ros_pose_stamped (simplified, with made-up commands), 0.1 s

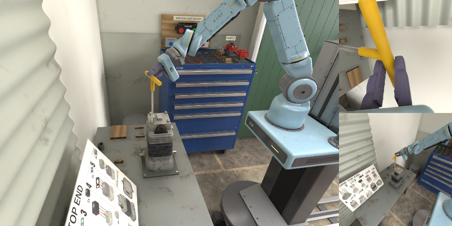R 671 -32 439, 81 30 -51, 49 15 86, 14. Camera 746 663 691, -18 -84 -51, -98 18 5
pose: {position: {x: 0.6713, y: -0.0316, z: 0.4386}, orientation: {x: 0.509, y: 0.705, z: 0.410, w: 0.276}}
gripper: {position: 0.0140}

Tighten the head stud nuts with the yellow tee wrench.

pose: {position: {x: 0.6689, y: -0.0312, z: 0.4386}, orientation: {x: 0.555, y: 0.668, z: 0.394, w: 0.301}}
gripper: {position: 0.0000}
